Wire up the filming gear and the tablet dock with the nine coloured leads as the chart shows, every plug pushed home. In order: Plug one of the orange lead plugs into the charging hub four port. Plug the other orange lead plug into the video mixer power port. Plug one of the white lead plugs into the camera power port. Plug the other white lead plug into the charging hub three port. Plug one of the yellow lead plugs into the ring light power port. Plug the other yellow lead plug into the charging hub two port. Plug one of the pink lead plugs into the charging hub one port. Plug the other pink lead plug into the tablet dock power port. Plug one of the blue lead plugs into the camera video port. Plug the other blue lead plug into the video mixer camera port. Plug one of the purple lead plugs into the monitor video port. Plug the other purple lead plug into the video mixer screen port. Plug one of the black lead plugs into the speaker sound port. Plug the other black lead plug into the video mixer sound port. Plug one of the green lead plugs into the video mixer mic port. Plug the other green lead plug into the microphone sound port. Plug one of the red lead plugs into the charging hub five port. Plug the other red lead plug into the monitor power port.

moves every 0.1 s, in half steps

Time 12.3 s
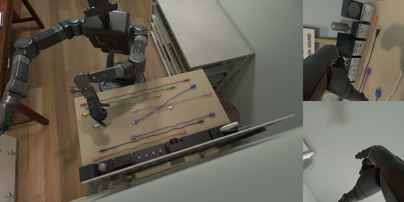C566 R317695300419502441555537425072t515488623i516605624m506544574r490540567l478539560e326693421 L445711323558582496507500600072t515512623i516395624m506456575r490460566l478461560e487683389

R493534518512514446500e506490498
R501530518512512450500e506494496
R507526516512510454500e508494494
R511524516512510456500e508494492
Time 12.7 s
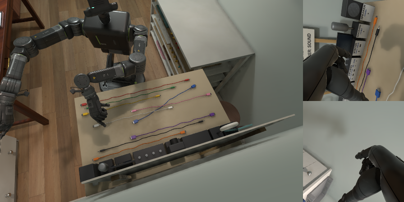C566 R316704304422537450560523423072t515488623i516605624m506544574r490540567l478539560e326691421 L445711323558582496507500600072t515512623i516395624m506456575r490460566l478461560e487683389

R517520517512510458500e510494492
R517518517510508462500e506496494
R519510515507506464500e506494494
R517510515509504468500e506500496
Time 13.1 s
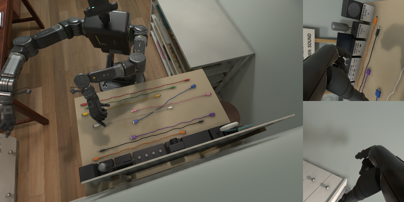C566 R319709307433562458560511421072t515488623i516605624m506544574r490540567l478539560e327689420 L445711323558582496507500600072t515512623i516395624m506456575r490460566l478461560e487682389

R522504513507504472500e506498494
R520504511507504474500e508498494
R518500511507504478500e508498494
R518500511505502480500e506498494
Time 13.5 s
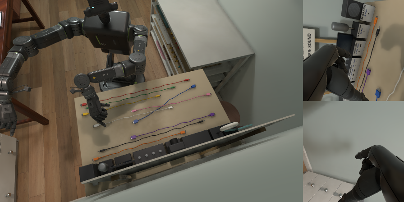C566 R324711309445575464559504420072t515488623i516605624m506544574r490540567l478539560e327689420 L445711323558582496507500600072t515512623i516395624m506456575r490460566l478461560e487682389

R514500509503502484500
R510498506502502488500
R510500506502500492500
R508498504502500494500
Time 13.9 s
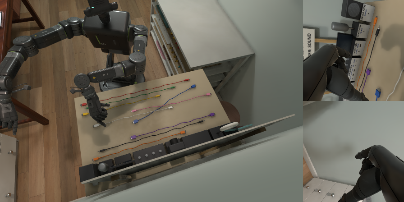C566 R326712310452581466559500419072t515488623i516605624m506544574r490540567l478539560e327689420 L445711323558582496507500600072t515512623i516395624m506456575r490460566l478461560e487682389

hold
R504496502
hold
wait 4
R504494504
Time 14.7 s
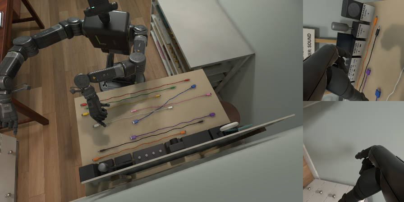C566 R326712310454582467559500419072t515488623i516605624m506544574r490540567l478539560e327689420 L445711323558582496507500600072t515512623i516395624m506456575r490460566l478461560e487682389

R506492506
hold
hold
hold
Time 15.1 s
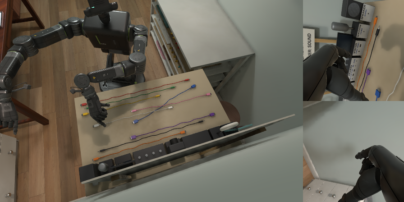C566 R327711311453582466559500419072t515488623i516605624m506544574r490540567l478539560e327688420 L445711323558582496507500600072t515512623i516395624m506456575r490460566l478461560e487682389

R500504508500502502500t500504501i500497501 L504504500498502498500t500496501i500503501
R499512514498508504500t500509501i499491501 L504512500498504496500t500491501i499509501
R499524524496514508500t500511501i499489501 L506524498498508492500t500489501i500511501
R501534534496520512500t500513500i500488500 L506534494498510490500t500487500i500512500
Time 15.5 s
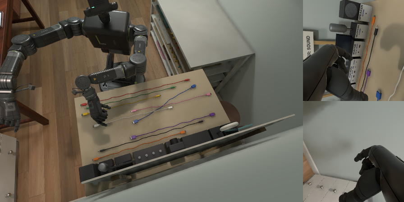C566 R326714313449580468554501416060t515496624i515597625m506544574r490540567l478539560e324689423 L446714322560580494510500599059t515504624i515403625m506456575r490460566l478461560e488684388

R498546544493524516500t500512500i500488500e469504531 L508544492497514486500t500488500i500513500
R498552548493528518500t500513500i500487500 L510552490497516484500t500487500i500513500
R498554550493530518500t500514500i500486500 L510556490495518482500t500486500i500514500
R498552548493530516500t500513500i500487500 L510552490495516482500t500487500i500513500
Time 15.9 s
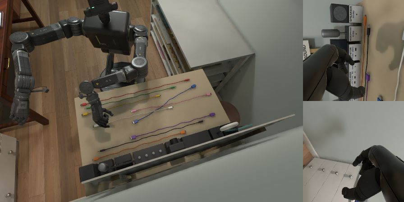C566 R324726324433570477534502406033t515513624i515579625m506544574r490540567l478539560e318691429 L448726319569571483523501597033t515487624i515421625m506456575r490460566l478461560e491689387

R496548544493528516500t500511500i500488500 L508548492497514484500t500489500i500512500e506518498
R496540538493524514500t500509500i500488500 L506540494496514488500t500491500i500510500
R499526528496516510500t500508500i500495500 L506528496498510490500t500492500i500504500
R501518518498510506500t500504500i500495500 L506518498498506494500t500498500i500504500
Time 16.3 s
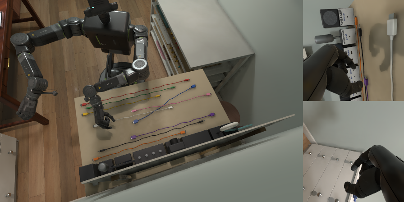C566 R323734331424564485520500402016t515524624i515568625m506544574r490540567l478539560e316695431 L449734317573564476531500595017t515476624i516431625m506456575r490460566l478461560e492693386

R502504508t500503500 L504506500t500497500
R502500504t500499500i500499500 Lt500497499i500504499m500500499
Rt500509498i501490498m500500499r500501498l501501499 L502498502t501485496i502514496m500500497r500499498l500499498
Rt500502500i500499500m500500501r500501500l501500500 Lt500499500i500501500m500501500r500499500l501500500
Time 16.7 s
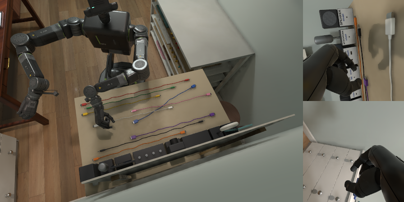C566 R323735332424563485519500402013t515526624i515565625m506544574r490540566l478539560e316695431 L449735317573563475532501595010t515471623i516436624m506456573r490460566l478461559e493693386

Rt500506499i500494499m500499500r500500499 Lt501492498i501508498m500500499r500500499l501500499
Rt500498501i499504501m500500501r500500501 Lt499506502i498493502m500500502r500500501l500500501
B502502504
Lm500500501l500500501 B506509515
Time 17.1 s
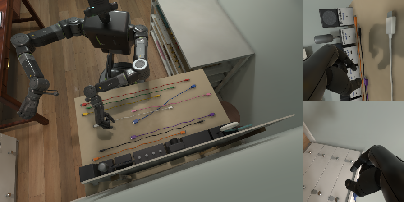C566 R324735331424563485519500402010t515529624i515564625m506544574r490540566l479539560e316695430 L451734317574563476531501595010t515471624i515435625m506456574r490460566l478461559e493693386

B513520532
B519530547
Lt500501500i500499500 B524537559
B526542566
